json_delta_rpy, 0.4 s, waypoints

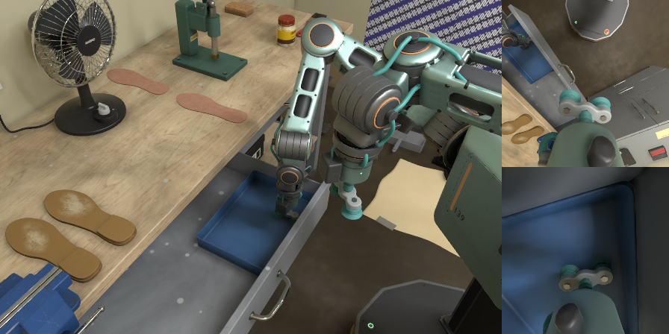R 420 -334 649, 0 -1 -100, -71 70 -1, 0. L 459 14 1086, 0 0 -100, 0 100 0, 40. Camera 724 447 1599, -18 -72 -67, -97 25 0

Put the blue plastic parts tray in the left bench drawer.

{"right": {"position": {"x": 0.2, "y": -0.2, "z": 12.6}, "rotation": {"roll": 0.6, "pitch": 0.3, "yaw": 0.0}, "grip": 1.00}, "left": {"position": {"x": -1.1, "y": -1.0, "z": -0.2}}}
